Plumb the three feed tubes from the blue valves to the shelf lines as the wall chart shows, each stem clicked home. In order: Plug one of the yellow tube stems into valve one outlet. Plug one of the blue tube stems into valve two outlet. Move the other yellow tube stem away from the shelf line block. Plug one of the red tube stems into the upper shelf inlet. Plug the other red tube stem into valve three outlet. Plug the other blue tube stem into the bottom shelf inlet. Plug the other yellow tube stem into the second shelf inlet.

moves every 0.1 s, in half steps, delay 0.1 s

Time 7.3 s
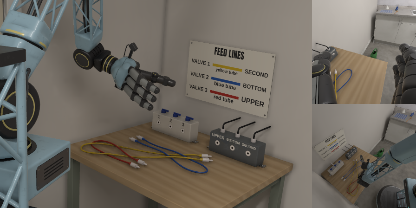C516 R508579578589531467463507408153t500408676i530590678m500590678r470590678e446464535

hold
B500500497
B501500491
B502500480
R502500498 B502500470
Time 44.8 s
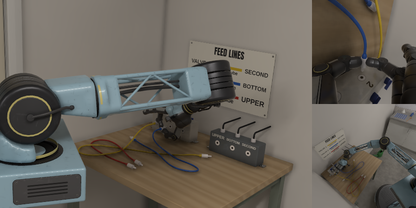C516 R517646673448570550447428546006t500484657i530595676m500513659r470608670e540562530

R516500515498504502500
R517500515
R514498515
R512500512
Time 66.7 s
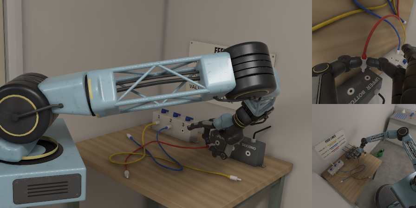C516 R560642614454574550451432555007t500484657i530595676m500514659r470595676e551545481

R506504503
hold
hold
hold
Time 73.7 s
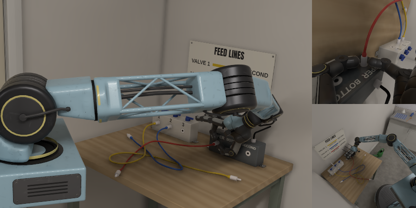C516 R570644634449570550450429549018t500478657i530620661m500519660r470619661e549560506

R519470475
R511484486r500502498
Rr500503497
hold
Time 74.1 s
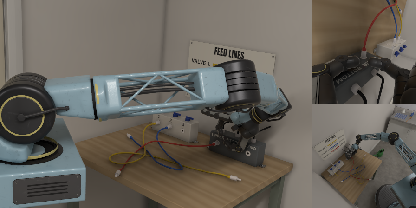C516 R574638629449570550450428549018t500478658i530624657m500519660r470622659e550556502

hold
Rr500504496
R496498499i500500499
R487494494495506503500
R474488485487514506500i500502498
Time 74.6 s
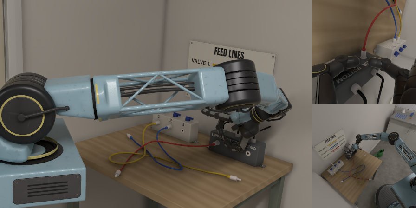C516 R574638629448570550450428549018t500478658i530623659m500519660r470622659e550556502

R452478471477526512500
R432470459470536519500
R414468448463546526500e483390446
R403468441458552529500e474382453
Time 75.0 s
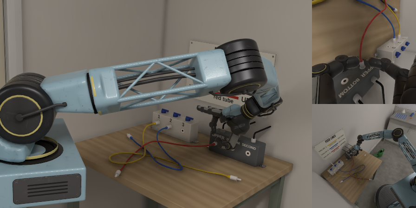C516 R563634623451573548470434569018t500478658i530623659m500519660r470622659e549544495

R399472441456556529500
R403478441456556527500
R407482444457554523500
R410486447460554519500
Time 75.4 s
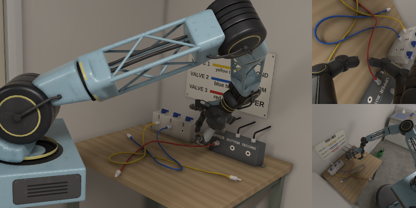C516 R544629611456578545513456589018t500478658i530623658m500519660r470622659e542519487

R412488449461552515500
R412490449461552513500
R413492451461554511500
R413496451462556509500
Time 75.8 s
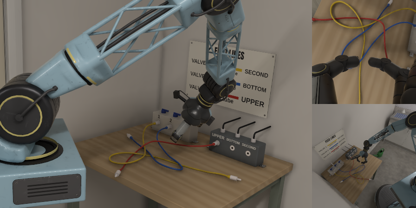C516 R526627601463585539551483584018t500478658i530623658m500519660r470622659e528495490

R415498452462554505500
R419500455465552502500
R422500457467550500500
R426502458470550498500e402440547
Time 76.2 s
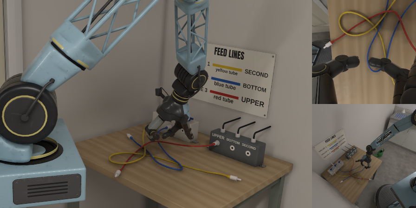C516 R509627591474592530580504559018t500478658i530623658m500519660r470622659e508476500

R430504461472548495500e411450541
R434506463473546493500e413458541
R439506466475542491500e417466542
R446508472479538492500e423474541
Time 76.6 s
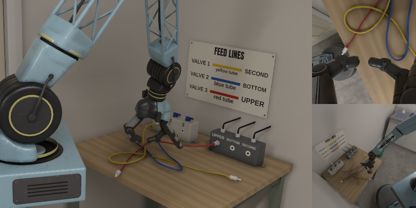C516 R496628583485597520596510527018t500478658i530623658m500519660r470622659e490465508

R452508473483534491500e428478540
R454508475483532491500e430482538
R454510475483532491500e432486538
R456512476484532489500e434490539
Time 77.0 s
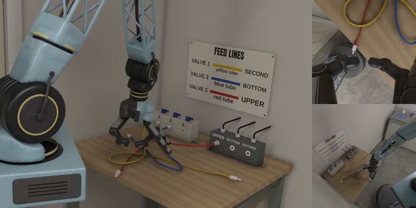C516 R486629577494599512600506501018t500478658i530623658m500519660r470622659e475460515

R458512476484532489500e438492539
R457512478486530489500e442496538
R465510481488526490500e447498535
R472508485489520492500
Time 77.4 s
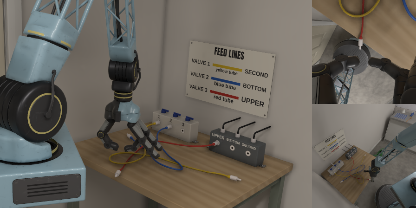C516 R478632573502600502598498479018t500478658i530623658m500519660r470622659e463459522

R485504493
hold
hold
hold
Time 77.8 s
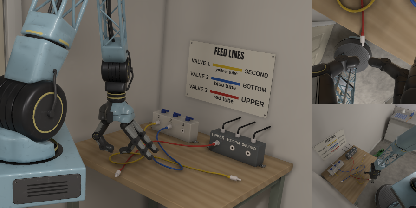C516 R475633571505600499596495473018t500478658i530623658m500519660r470622659e457459526

R501514506500498500500
R503532515500496500500
R505556525500494500500
R508570532500492500500
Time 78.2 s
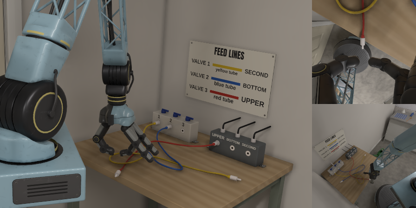C516 R475637573505600498597495474018t500478658i530623658m500519660r470622659e459461530

R507576528500492500500
R504570521500494500500
R502556511500496498500
R500540502
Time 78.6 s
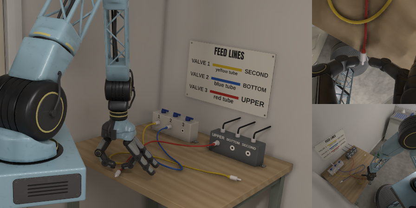C516 R477652578504600498598495479018t500478658i530623658m500519660r470622659e463471545

R500526500
R500514498
R500506500
hold
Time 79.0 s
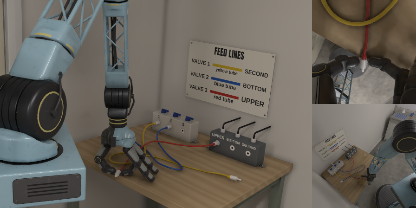C516 R477656579505600498598495480018t500478657i530623658m500519660r470622659e463476551

R500502498
Rt500499501
hold
Rt500502501i500501499m500497500r500503497
Rt500504501m500496500
Rm500496500
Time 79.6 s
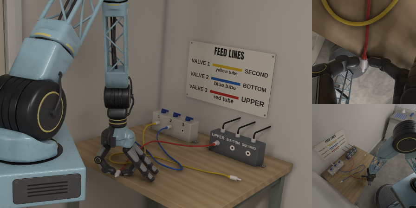C516 R477656579505600499598495480016t500480657i530623659m500518660r470622660e462476551

Rt500503501i500502498m500495501r500503497
Rt500501499i500502498m500495497
Rt500507496i500499501m500485491r500499500
Rt500514491i500496504m500476483r500496503
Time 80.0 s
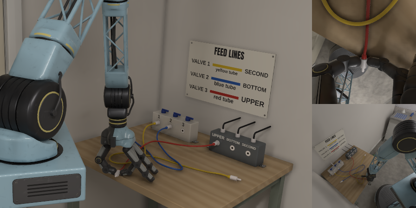C516 R477656579505600499598495480010t500482657i530622660m500515660r470621661e462476551

Rt500516490i500492506m500475483r500494505
R500498500t500517491i500491507m500475484r500495504
R500492500i500492506m500475484r500496503
R500480500i500492505r500495503
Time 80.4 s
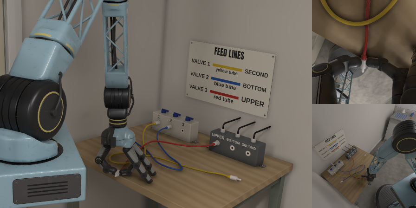C516 R477656579506600498598494480007t500483656i530614666m500514658r470613667e462476551

R500464498i500496503m500474483
R500458500i500496502r500498501
R500464500i500496502r500494503
R500478500
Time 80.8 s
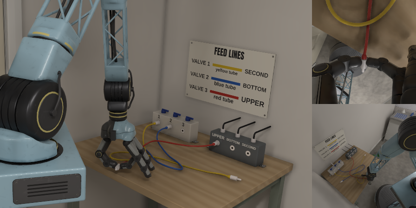C516 R477650579506600499598494479007t500484657i530606671m500514659r470608670e461472546

Rt500516490i500495502r500493504
R500496500i500495503r500493503
Ri500494503r500494503
hold
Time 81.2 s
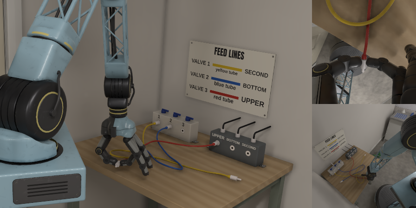C516 R477648579505600498598494480007t500484656i530600674m500514659r470599675e461470543

Rr500497501
Ri500497501
hold
R500500500500498500500
R505496505500490500500
R510490514500478500500e519498487
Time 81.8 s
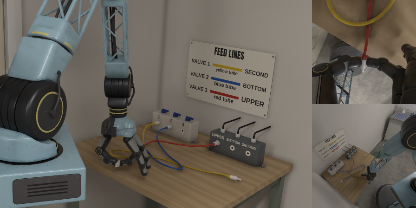C516 R477647579505600498598494481007t500484656i530595676m500514659r470595676e461470543

R517482528500460500500e526496480
R523476539502444498500e531496477
R529472552503430496500e537498474
R534472557503422496500e544500473
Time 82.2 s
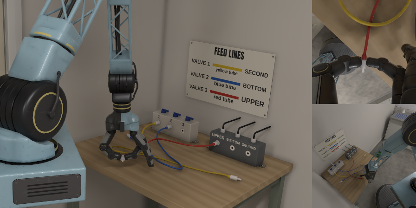C516 R480644585507600501599493512007t500484656i530595676m500514659r470595676e466469540

R538472560503420494500e547504476
R537476562505418495500e549508477
R539478564507418493500e553512477
R541480566509420494500
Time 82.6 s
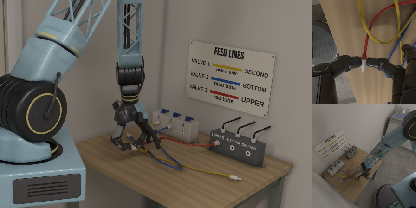C516 R488638597509599507576489564007t500484656i530595676m500514659r470595676e475470535

R544480569513420494500
R544484569517422495500
R545488567519426495500
R543490567519432497500
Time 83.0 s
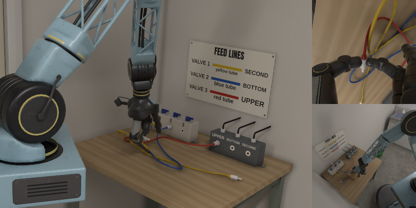C516 R497635611506598519531480593007t500484656i530595676m500514659r470595676e488474530

R539492562520440500500
R538494558520448502500
R537496554520452504500
R535498555521454506500
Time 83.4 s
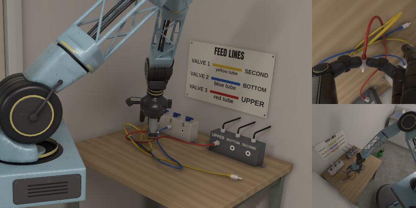C516 R504633624496595532491468594007t500484656i530595676m500514659r470595676e508485521

R539502556523458508500e609608451
R540504558523460510500e595612461
R538504560523460510500e583616471
R538508560524462513500e573622479
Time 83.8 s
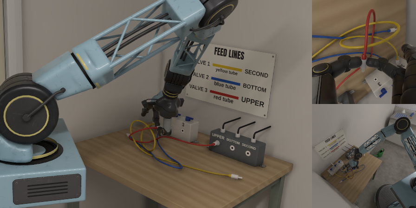C516 R512633636480589541465455582007t500484656i530595676m500514659r470595676e529505512

R538512558524464515500e563626489
R538516558523468517500e551626501
R538522560523470517500e538626517
R543534563521472518500e521624539
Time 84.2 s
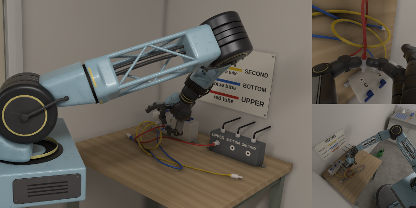C516 R519635648461580546452440564007t500484656i530595676m500514659r470595676e542529510

R545546563519474518500e506614558
R537552554514484513500
R524546535507494505500m500474484
R515530517
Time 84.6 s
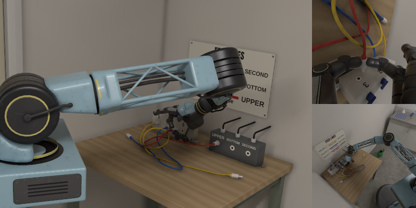C516 R527644659446570547450428549007t500484656i530595676m500514659r470595676e544552520

R508516510
R503508505
hold
hold
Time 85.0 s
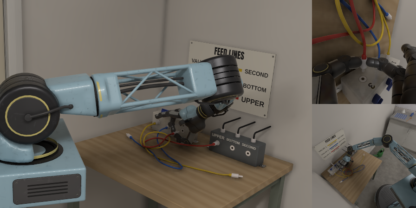C516 R529647661446569548450428548007t500484657i530595676m500514659r470595676e543557523

hold
R500500500
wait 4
R505500505
R510500510502502498500
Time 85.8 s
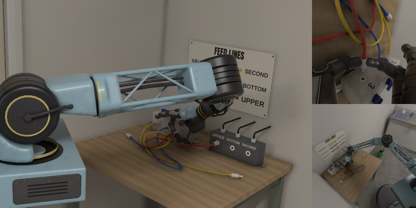C516 R529647661447570548450428549007t500484657i530595676m500514659r470595676e543557523

R516498515
R517498515502504498500
R517498517
R514500515
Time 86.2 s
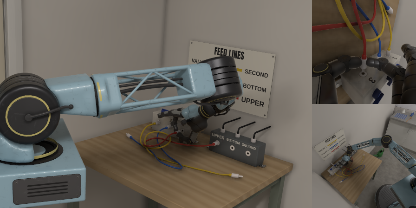C516 R532647664448569550450428549007t500484657i530595676m500514659r470595676e543558524

R510500512
R509500508
hold
hold
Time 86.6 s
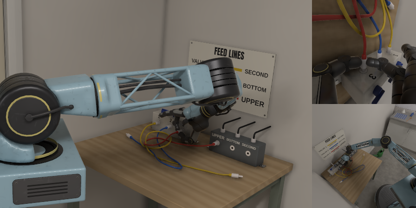C516 R534647666448569550450428548007t500484657i530595676m500514659r470595676e542560527

hold
hold
R506500503
R507500507
R512500512
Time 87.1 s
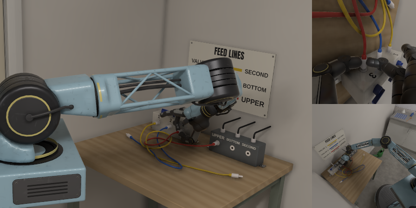C516 R535647666448569550450428548007t500484657i530595676m500514659r470595676e542560527

R514500515
R516500515
R516500513
R512500510m500473482
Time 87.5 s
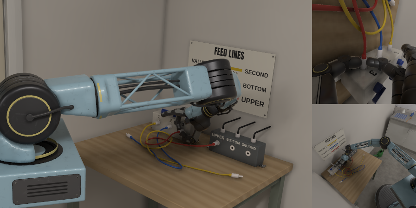C516 R536647668448569550450428548007t500484657i530595676m500514659r470595676e541561529

R512500510
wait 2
R507500505
R504500501
R500500498
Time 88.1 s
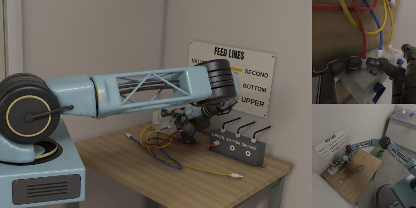C516 R536647668448569550450428548007t500484657i530595676m500514659r470595676e541561529

R500500498
R500500498
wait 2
Rt500508495m500485492
Rt500499500m500499500
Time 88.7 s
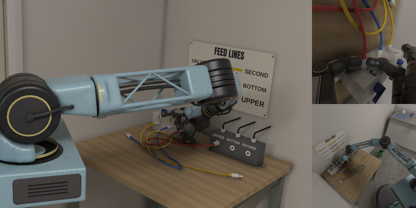C516 R536647668448569550450428548007t500483657i530595676m500514659r470595676e541561528

Rm500499500
Rm500500499
Rt500500499m500500499
Rt500499499m500500499
Rt500496500m500502500
Rt500496500m500502499
hold
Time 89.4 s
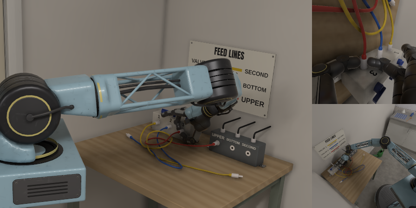C516 R536647667448569550450428549014t500480656i530595676m500517660r470595676e541561528

Rt500499500m500501500
R503496496t500501500
R505490493
R513478484
R522464471t500500501i500515492r500514493
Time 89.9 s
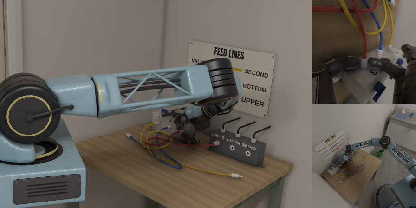C516 R536646667448569550450428549017t500479656i530595676m500518659r470595676e541560527

R527458466i500520489m500501501r500517491
R524462470i500519488r500516490
R513478482i500515489r500516489
R508490491i500511492r500513490
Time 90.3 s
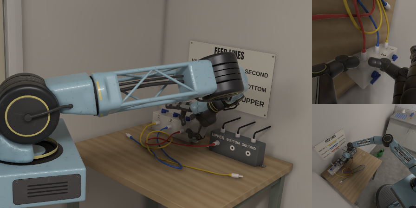C516 R540639661449569550450428549017t500479657i530613666m500519660r470611668e543555522

Ri500507494
Ri500503497r500503497
Ri500502498r500505496
R498498502500498500500i500505496
